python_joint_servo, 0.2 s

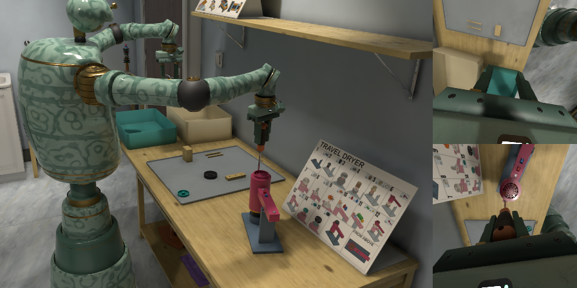R joints 98 52 -92 71 128 -112 131, 542 -403 310, 0 0 -100, -97 -26 0, 32. L joints 111 47 -93 104 144 -118 8, 444 224 391, 0 -1 -100, -100 -1 0, 50. Torso joints 413. Base. Camera -168 -1437 792, 43 82 -38, 89 -45 3
right.servo_j([1.704, 0.905, -1.599, 1.239, 2.237, -1.959, 2.282])
right.gripper.move(0.032)
left.servo_j([1.942, 0.826, -1.632, 1.823, 2.508, -2.054, 0.132])
left.gripper.move(0.050)
torso.move(0.413)
base.move(0.000, 0.000, 0.000)

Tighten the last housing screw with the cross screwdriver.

right.servo_j([1.712, 0.910, -1.597, 1.240, 2.251, -1.969, 2.275])
right.gripper.move(0.023)
left.servo_j([1.943, 0.827, -1.632, 1.824, 2.509, -2.055, 0.132])
